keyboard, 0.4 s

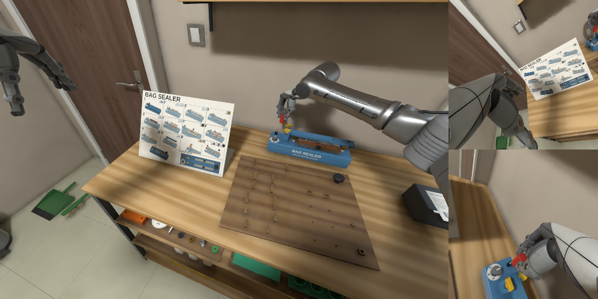R 262 389 686, -4 100 1, -31 -2 95, 11, tips 16 37 134, 26 65 135, 6 64 135, -11 47 60. L -373 154 356, 0 100 0, -6 0 -100, 104, tips 9 10 133, 25 -112 135, 6 -113 135, -11 -113 131. Base. Camera 567, 0 65 76, 100 0 0

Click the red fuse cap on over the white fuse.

R> a4 f42 w21 k1 e4 x11
